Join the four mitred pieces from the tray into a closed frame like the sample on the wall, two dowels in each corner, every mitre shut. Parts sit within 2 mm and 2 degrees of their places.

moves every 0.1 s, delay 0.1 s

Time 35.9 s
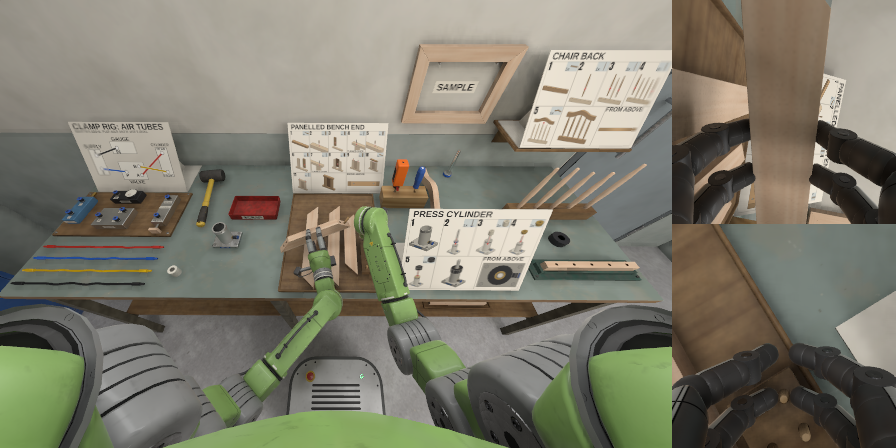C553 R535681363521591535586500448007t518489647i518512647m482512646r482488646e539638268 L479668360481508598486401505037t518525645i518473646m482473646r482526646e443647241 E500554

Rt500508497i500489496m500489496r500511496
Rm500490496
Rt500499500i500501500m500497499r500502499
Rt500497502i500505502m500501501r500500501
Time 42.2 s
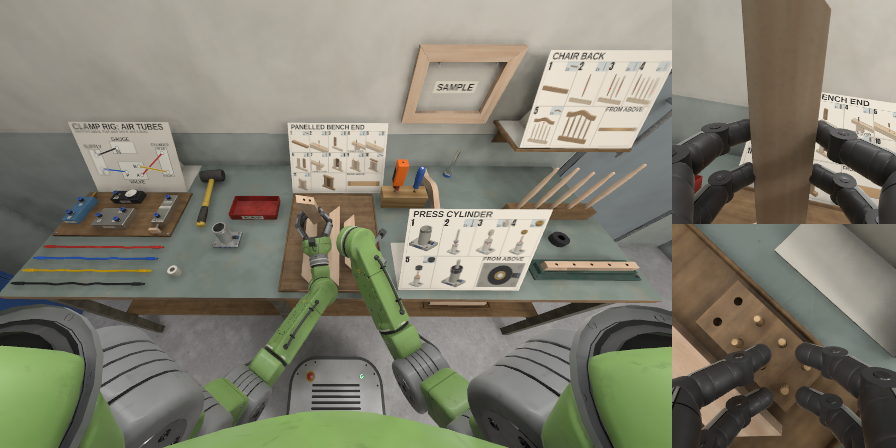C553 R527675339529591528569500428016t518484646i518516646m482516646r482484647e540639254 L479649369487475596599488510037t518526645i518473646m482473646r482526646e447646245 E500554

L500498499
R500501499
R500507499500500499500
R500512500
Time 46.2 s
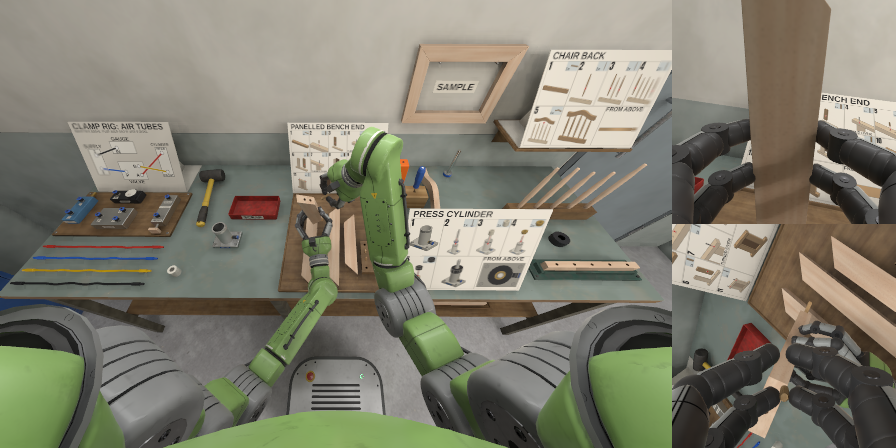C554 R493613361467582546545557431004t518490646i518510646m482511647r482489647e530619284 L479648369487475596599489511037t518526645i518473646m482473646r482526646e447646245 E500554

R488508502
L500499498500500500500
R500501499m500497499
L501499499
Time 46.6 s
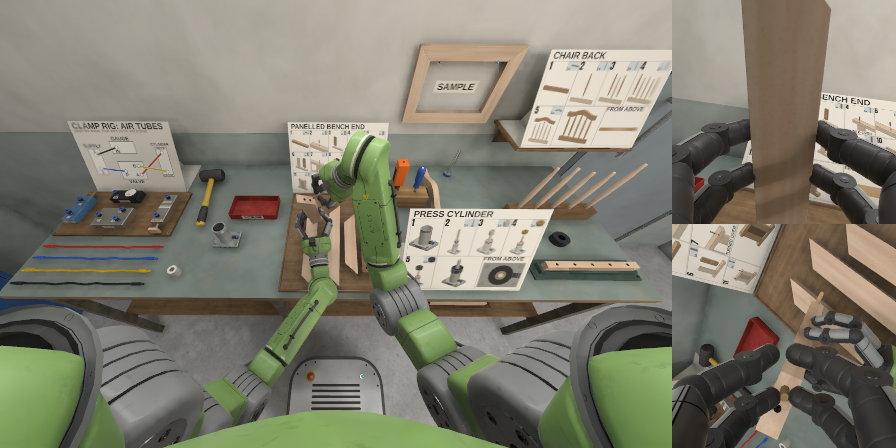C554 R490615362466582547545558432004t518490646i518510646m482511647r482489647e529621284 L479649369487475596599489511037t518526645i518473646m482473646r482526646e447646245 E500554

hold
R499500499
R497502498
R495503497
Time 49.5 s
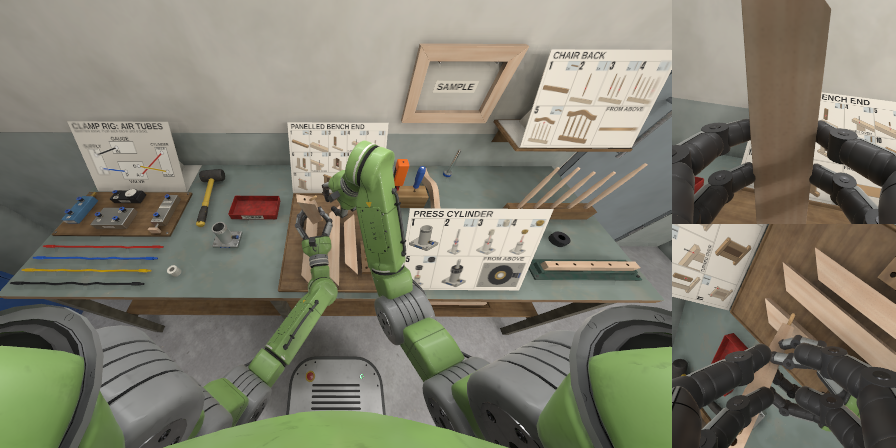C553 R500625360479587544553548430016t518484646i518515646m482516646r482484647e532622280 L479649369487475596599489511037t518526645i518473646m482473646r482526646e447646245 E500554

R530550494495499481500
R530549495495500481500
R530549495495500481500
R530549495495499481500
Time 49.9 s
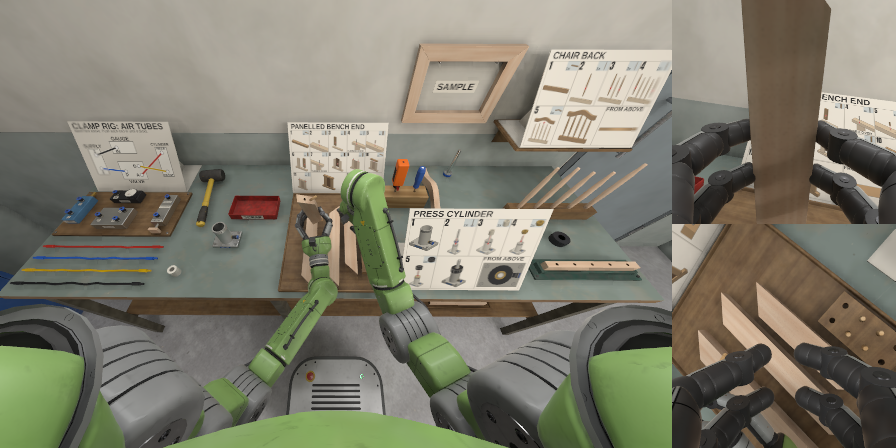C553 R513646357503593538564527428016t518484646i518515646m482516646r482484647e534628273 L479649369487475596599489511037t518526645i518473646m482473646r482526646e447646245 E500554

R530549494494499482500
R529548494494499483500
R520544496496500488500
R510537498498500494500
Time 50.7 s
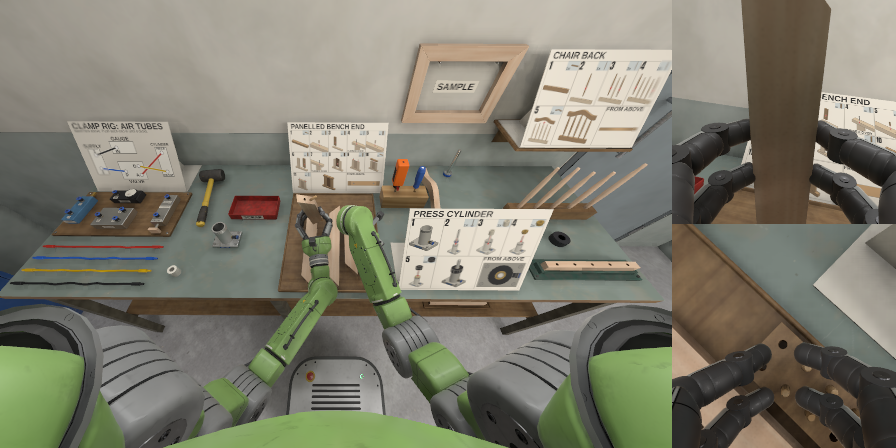C554 R528675355529592528569500428016t518484646i518515646m482516646r482484647e536635267 L479649369487475596599489511037t518526645i518473646m482473646r482526646e447646245 E500554

R500505499501500500500
R500512499
R500514499
R500510499
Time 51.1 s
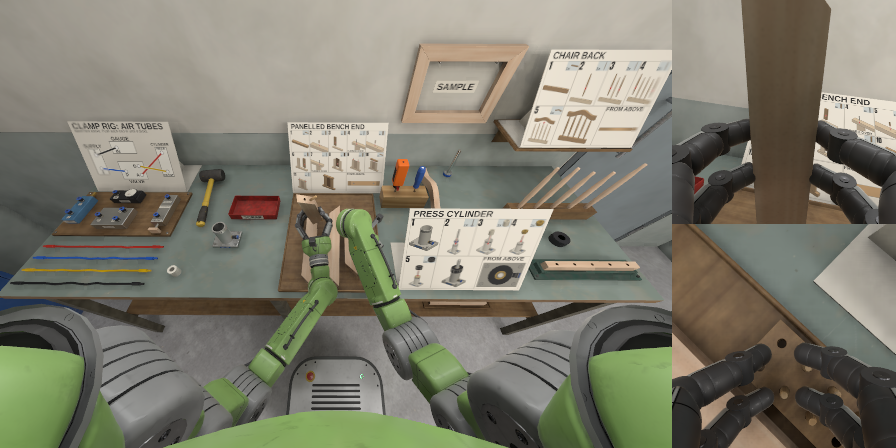C553 R528678355529591528569500428016t518484646i518515646m482516646r482484647e536636267 L479649369487475596599489511037t518526645i518473646m482473646r482526646e447646245 E500554

R500506499
hold
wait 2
Rt500505500i500496500m500496500r500505500
hold
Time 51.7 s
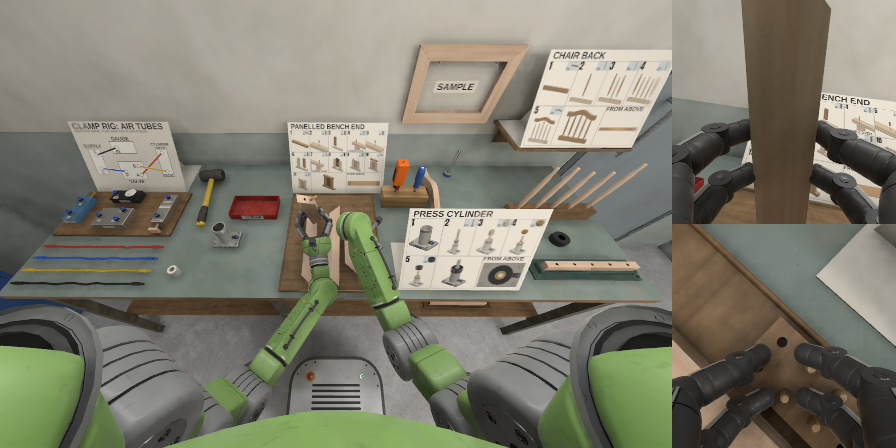C553 R528680355529591528569500428016t518484646i518515646m482516646r482484647e537637266 L479649369487475596599489511037t518526645i518473646m482473646r482526646e447646245 E500554

Rt500505500i500496500m500496500r500505500
Rt500502499i500498499m500497499r500504498
Rt500505498i500492497m500492497r500508497
Rt500501500i500499500m500499500r500502500
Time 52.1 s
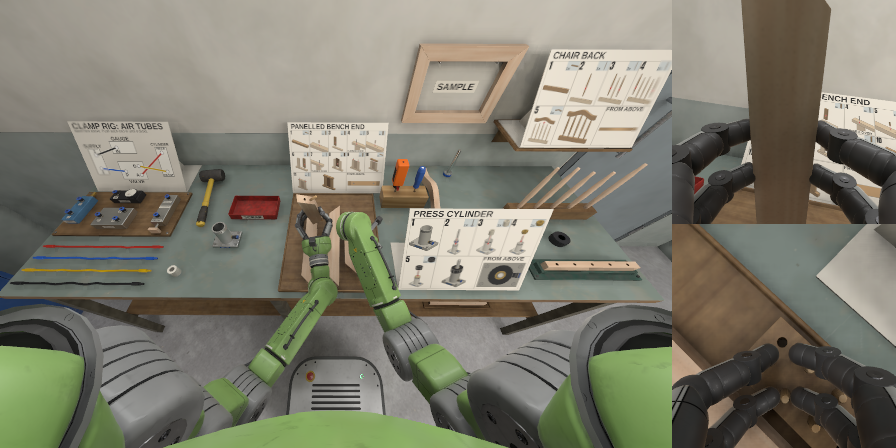C553 R528680355529591528569500428006t518489646i518511646m482512646r482489647e537637266 L479649369487475596599489511037t518526645i518473646m482473646r482526646e447646245 E500554

Rt500503499i500496499m500495498r500506498
Rt500505498i500494497m500490496r500511495
Rt500498501i500502501m500499500r500499500
Rm500499501
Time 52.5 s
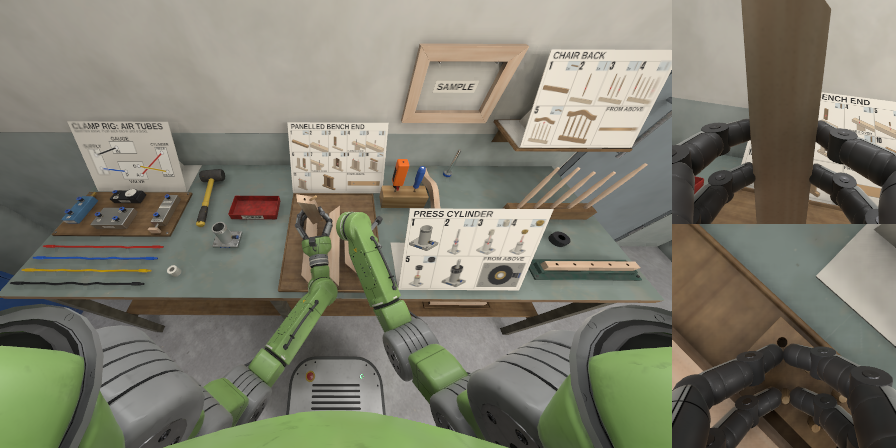C553 R528680355529591528569500428000t518493645i518507644m482511646r482491646e537637266 L479649369487475596599489511037t518526645i518473646m482473646r482526646e447646245 E500554

hold
Ri500502501
R500498499m500498500
R500493499r500501500
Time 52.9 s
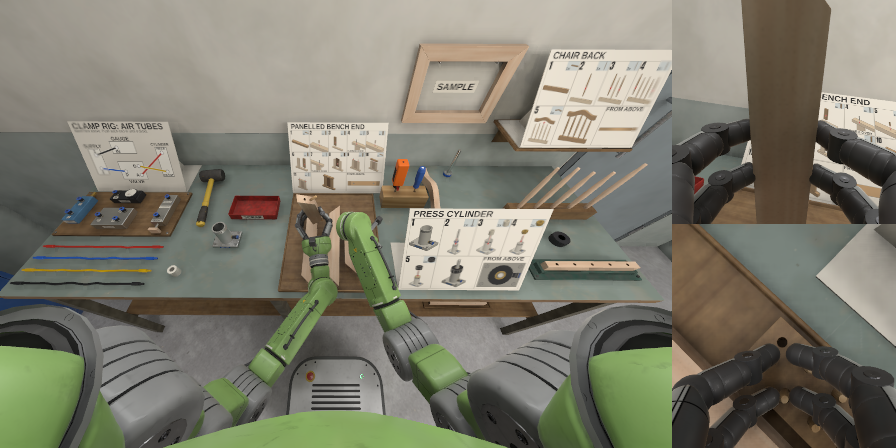C553 R528680355529591528569500428004t518490646i518510646m482511647r482489647e537637266 L479649369487475596599489511037t518526645i518473646m482473646r482526646e447646245 E500554

R500485499
R500476499
R496467499501500503500r500502500
R485455500504500509500
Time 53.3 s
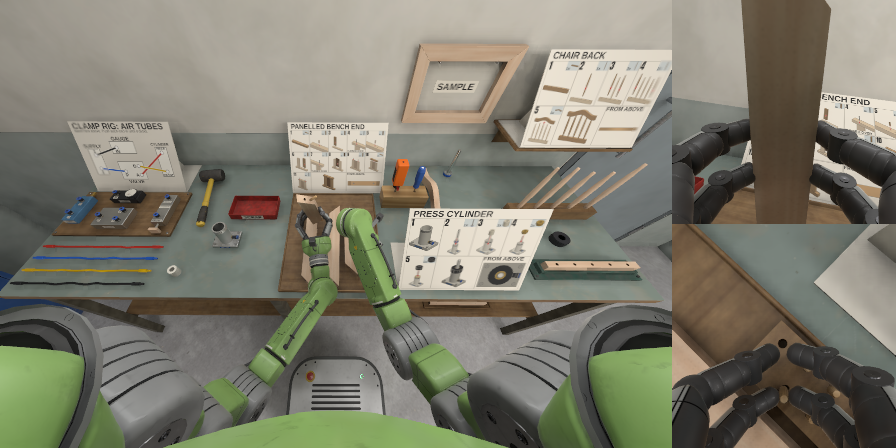C553 R528675355529591529569500428004t518490646i518510646m482511647r482488647e536635267 L479649369487475596599489511037t518526645i518473646m482473646r482526646e447646245 E500554

R475447500505501514500m500498499
R471442501506501517500r500502499
R470442501505501518500r500503499
R471442501505500519500
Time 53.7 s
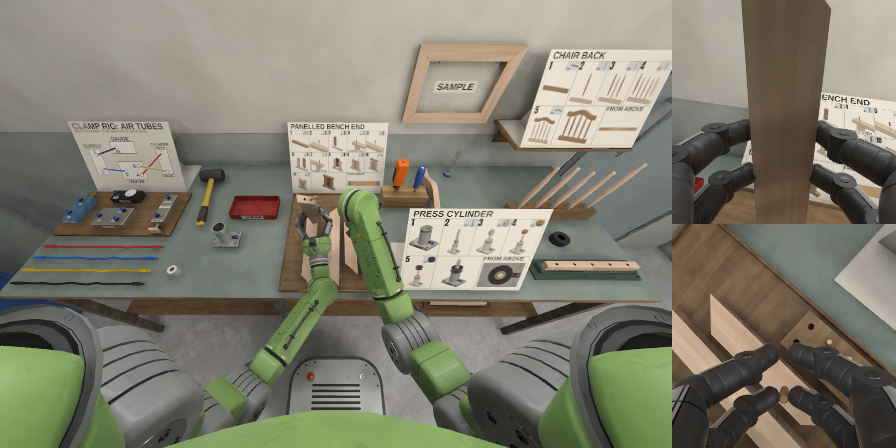C553 R518654356513593535567518428004t518490646i518510646m482510647r482489647e535631269 L479649369487475596599489511037t518526645i518473646m482473646r482526646e447646245 E500554

R471442502505500519500
R471442502504500519500
R471443501503500519500m500498499r500503499
R471443501503500519500
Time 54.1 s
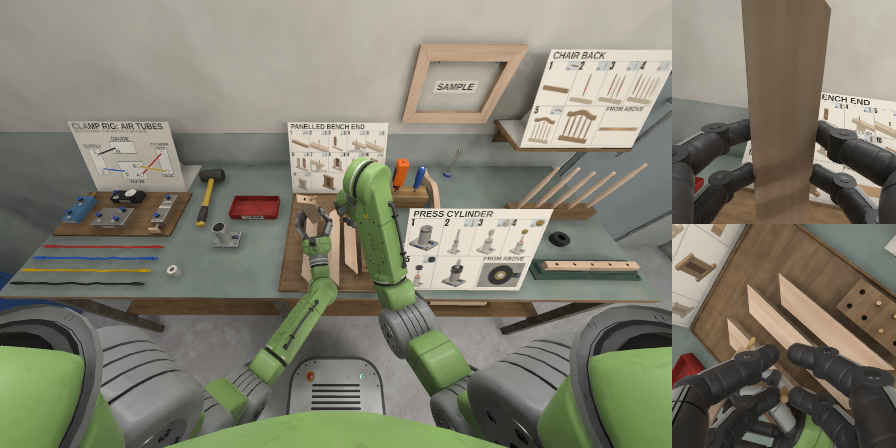C553 R505630357489590542559540430004t518490646i518510646m482511647r482489647e533623276 L479649369487475596599489511037t518526645i518473646m482473646r482526646e447646245 E500554

R470451502503500517500
R469470503502500513500
R471490504501500509500r500503498
R479504503501500505500
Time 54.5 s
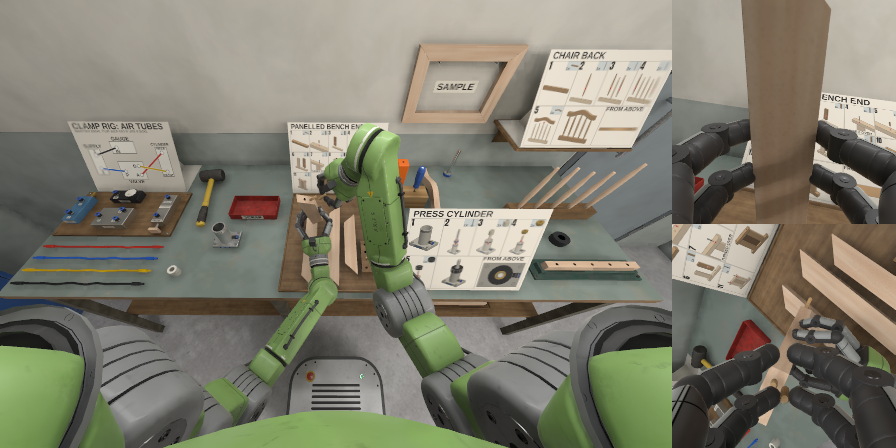C553 R492611359468583546548556432004t518490646i518510646m482511647r482489647e530617284 L479649369487475596599489511037t518526645i518473646m482473646r482526646e447646245 E500554

R488508502
hold
Rm500497498
R501499498
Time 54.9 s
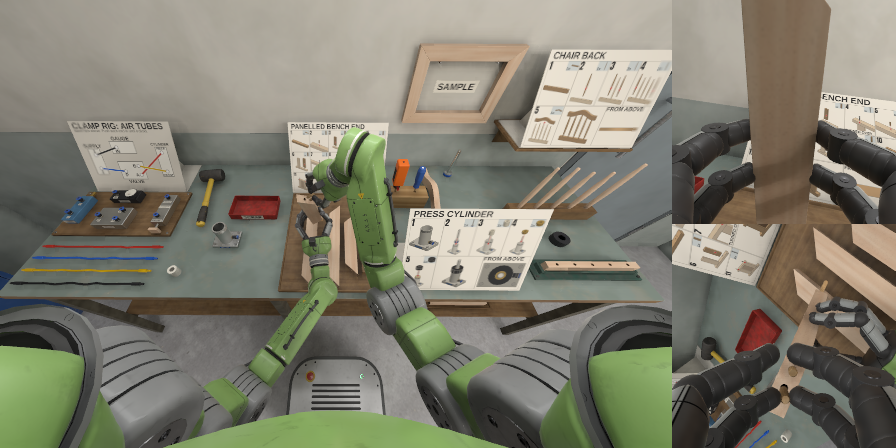C554 R486613360465581546545558432004t518490646i518510646m482511647r482490646e528620284 L479649369487475596599489511037t518526645i518473646m482473646r482526646e447646245 E500554

hold
R499501499m500497499
R497503500
R495504501r500503499
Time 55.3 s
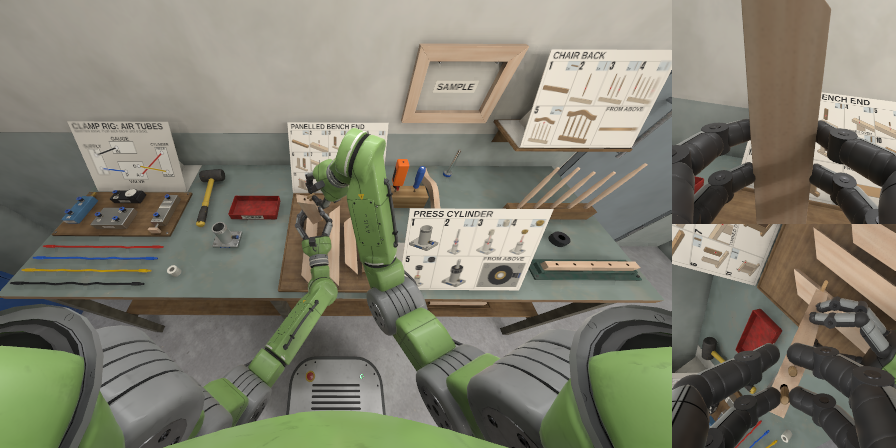C553 R486613360465581546545558432004t518490646i518510646m482511646r482490646e528620284 L479649369487475596599489511037t518526645i518473646m482473646r482526646e447646245 E500554

R495504500r500503500
R497503499
R499501499
R499501499m500496499
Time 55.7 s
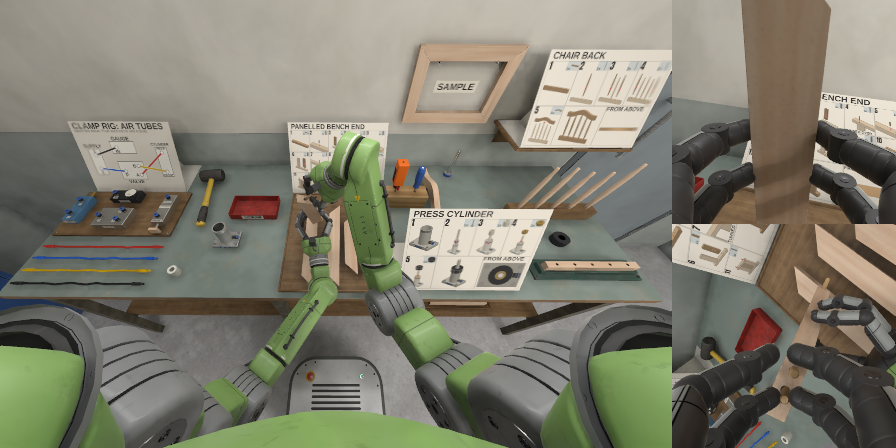C554 R484615361465581546545558432004t518490646i518510646m482511646r482490647e527621284 L479649369487475596599489511037t518526645i518473646m482473646r482526646e447646245 E500554

Rm500496500
hold
hold
R500500499
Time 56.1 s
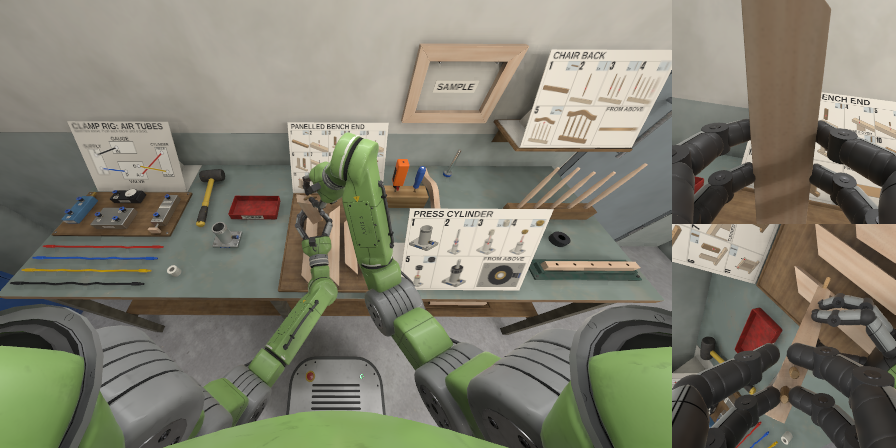C553 R484615361465581547545558432004t518490646i518510646m482510647r482490647e527621284 L479649369487475596599489511037t518526645i518473646m482473646r482526646e447646245 E500554

R499501499r500503498
hold
Rm500496498
hold
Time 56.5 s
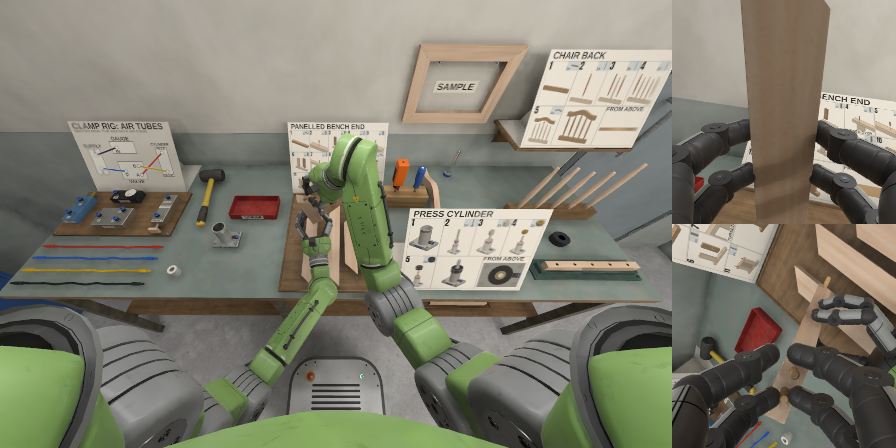C553 R483615361465581546545558432004t518490646i518510646m482510647r482489647e527621284 L479649369487475596599489511037t518526645i518473646m482473646r482526646e447646245 E500554

Rm500497498
hold
R502497498r500504499
R503496497
hold
R500499499
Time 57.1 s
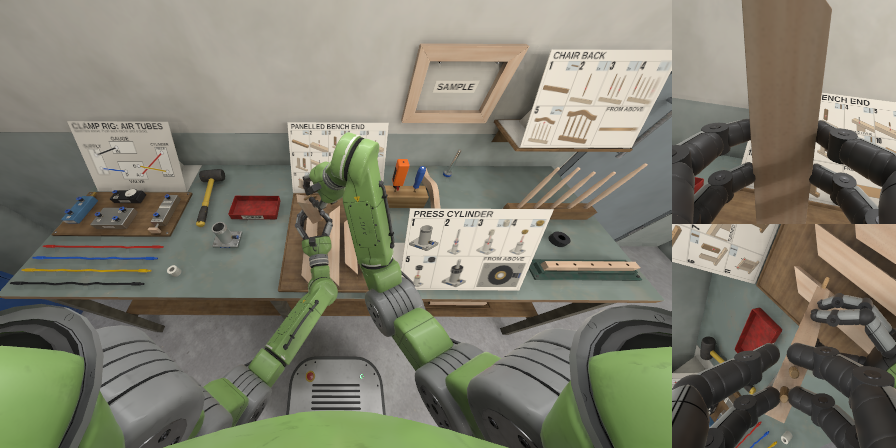C553 R484615360465581547545558432004t518490646i518510646m482510646r482489647e527621284 L479648369487475596599489511037t518526645i518473646m482473646r482526646e447646245 E500554

R499500499m500497499
hold
Rr500504498
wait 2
R500500499r500504498
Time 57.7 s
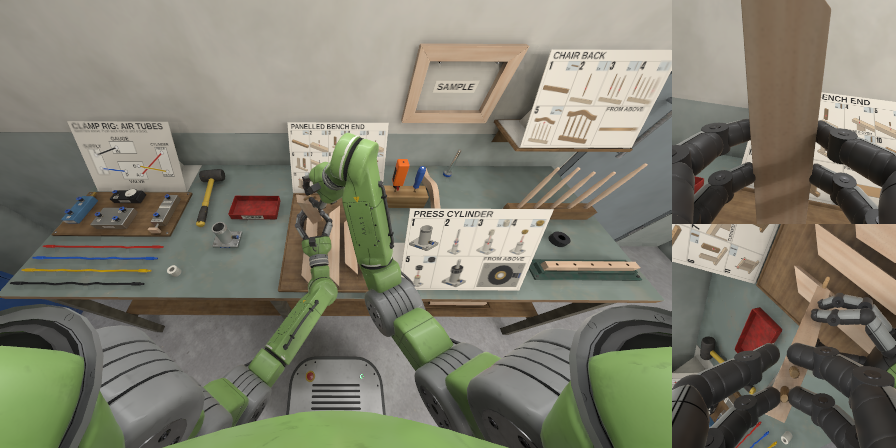C553 R484615361465581547545558432004t518490646i518510646m482510646r482489646e527621284 L479649369487475596599489511037t518526645i518473646m482473646r482526646e447646245 E500554

R499501499
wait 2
Rr500504499
hold
Rt500497500i500503500m500500499r500501499
Rt500491500i500509500m500507499r500494499
R501499498t500486500i500514500m500515499r500487499
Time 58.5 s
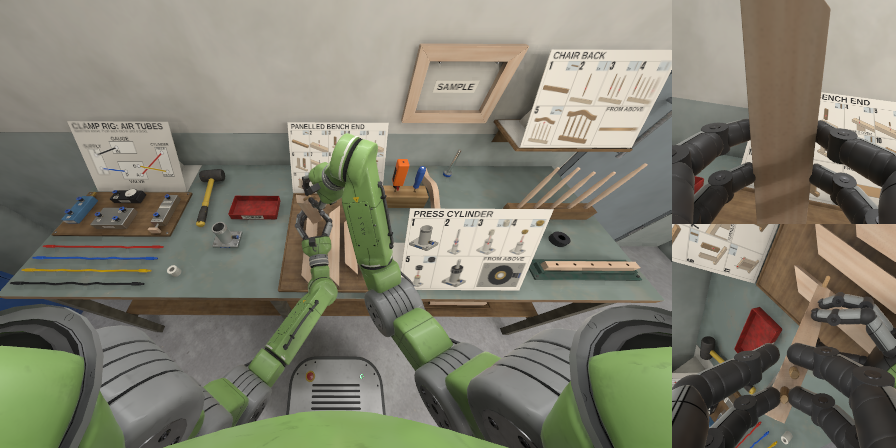C553 R483615361465581546545558432006t518489647i518511646m482510646r482489646e527621284 L479649369487475596599489510037t518525645i518473646m482473646r482526646e447646245 E500554

R503496498t500484500i500517500m500521500r500479500
R507492497t500486500i500515500m500517501
R513485495t500492500r500489501
R517480494m500503501r500496501 L499498498498500500500
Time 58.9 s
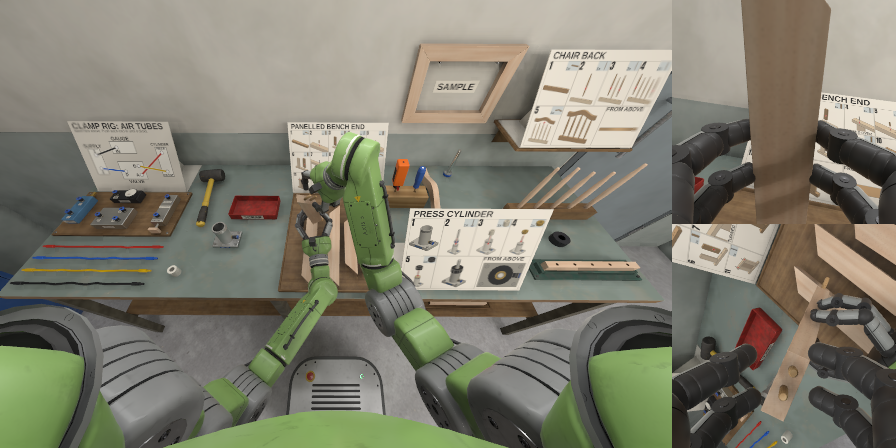C554 R485614360465581546545558432041t518471647i518528646m482529646r482471646e527621284 L479649369487475596599489511037t518526645i518473646m482473646r482526646e447646245 E500554

R513485496 L490495496488499500500
L481491493478499500500
L478489491473499499500
R499499498 L477489490472500499500
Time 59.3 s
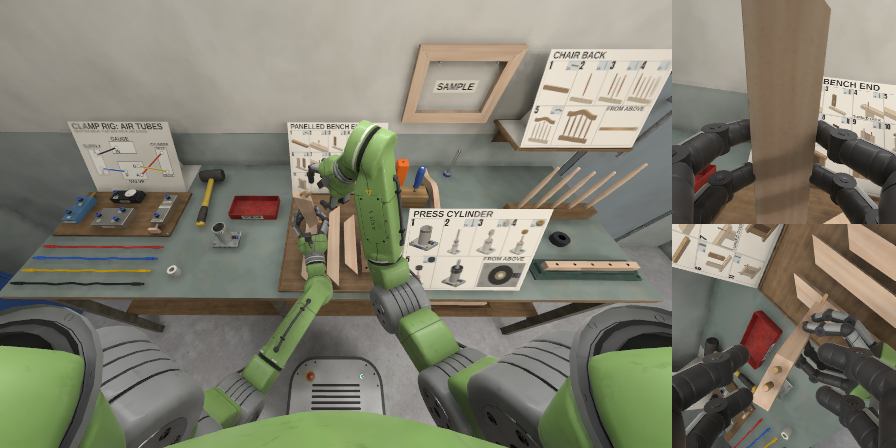C554 R489609359465581547545558432049t518468647i518533646m482532647r482467647e529618284 L474648368486491599599491513037t518526645i518473646m482473646r482526646e443645240 E500554

L477492491470501499500
L477494492468501499500
L477496492467502499500
L476497492466503499500
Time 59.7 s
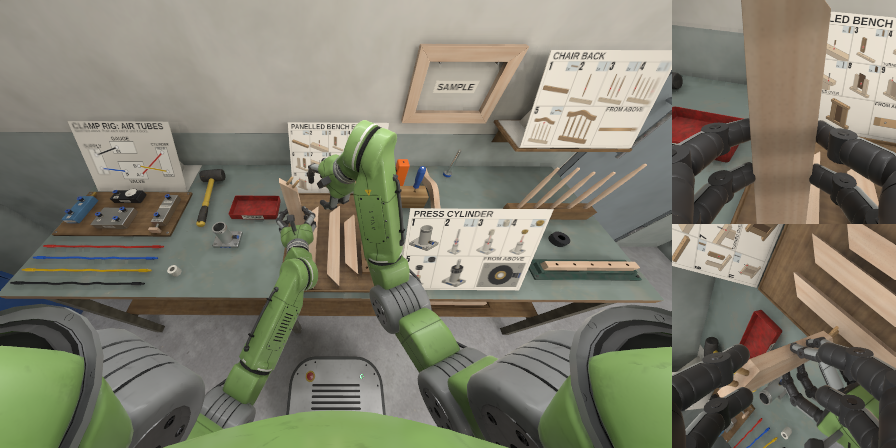C553 R489609359465581547545558432049t518468647i518533646m482532647r482467647e529618285 L464645365486533593599496516037t518526645i518473646m482473646r482526646e443637237 E500554

R498509498499497497500 L475499492466503498500
R491532497498489489500 L475502493466503498500
R486553495496481482500 L474506493466503498500
R484562495494477480500 L472508494466503498500
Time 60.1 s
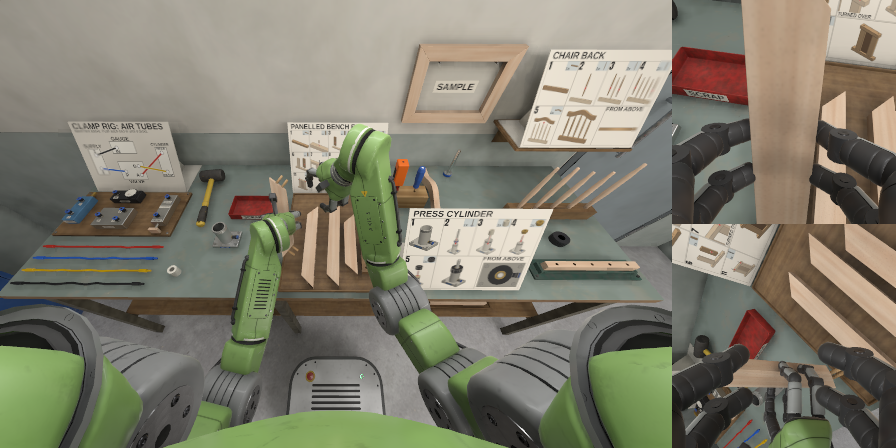C553 R487618358469586541558551436049t518468647i518533646m482532647r482467647e527619283 L452647361491577563599502511037t518526645i518473646m482473646r482526646e447627254 E500554

R484562495493476481500 L472510494466503497500
R484562494493476482500 L472512494466503497500
R484562494492475484500 L472515493466503497500
R484562494491475485500 L473518493466503496500
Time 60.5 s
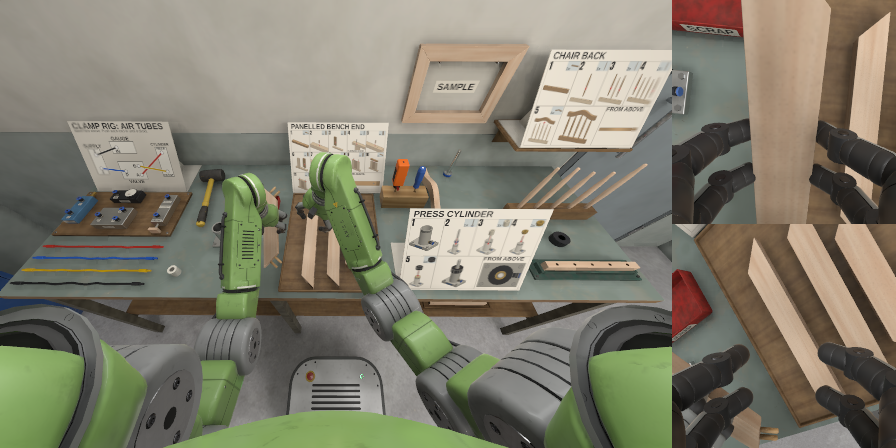C554 R480645356483596522587525458049t518468647i518533646m482532647r482467647e523621283 L441653357497598519600502505037t518526645i518473646m482473646r482526646e445614274 E500554

R484562494490475487500 L477516494472503496500
R484562495490474488500e491501507 L487508497485502498500e493471526
R487551495491478491500e483494515
R493527495495488495500e489494511 L501497497500500501500
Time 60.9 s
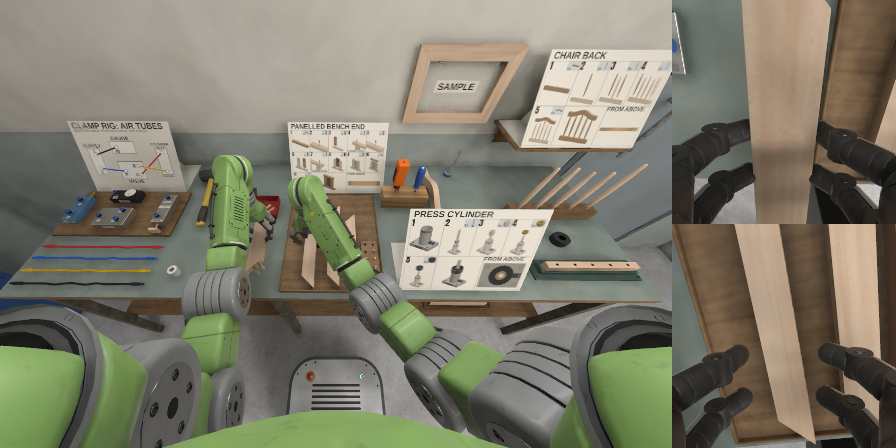C554 R475669353496600505599504488049t518468647i518533646m482532647r482467647e518621286 L433659354502599487600498501037t518526645i518473646m482473646r482526646e442604285 E500554

Re497498504
L502498498
R502498500
hold
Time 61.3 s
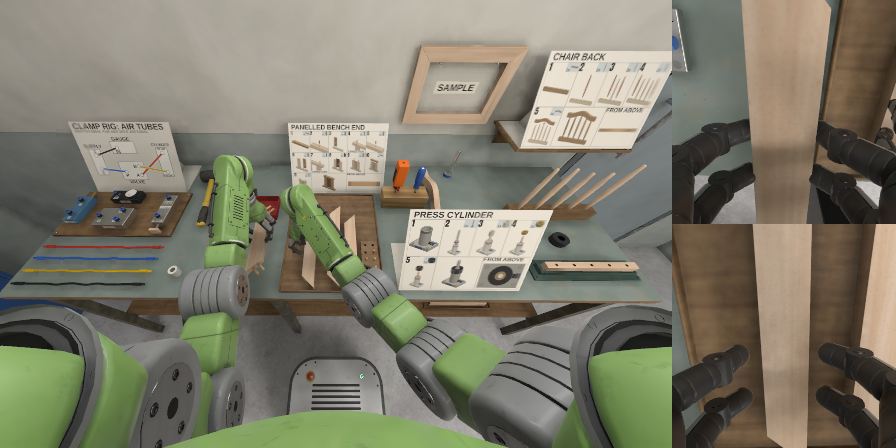C554 R473676353501600500600499498049t518468647i518533646m482532647r482467647e515620289 L433659354501599487600499501037t518526645i518473646m482473646r482526646e442603286 E500554

hold
R501499501 L500499500
R501499501
L501499499
